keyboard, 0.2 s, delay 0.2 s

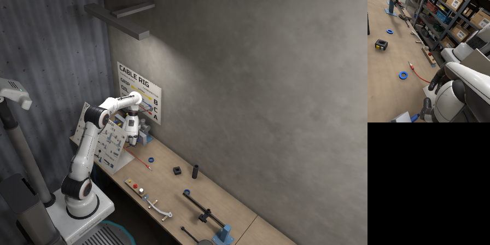R -213 1348 1247, 5 100 5, -11 5 -99, 11, tips 24 43 155, 25 90 157, 8 62 105, -14 57 94, -30 56 84. Base. Camera 1439, 5 68 74, 100 -8 0

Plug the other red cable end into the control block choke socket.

> d18 f9 s32 e13 j1
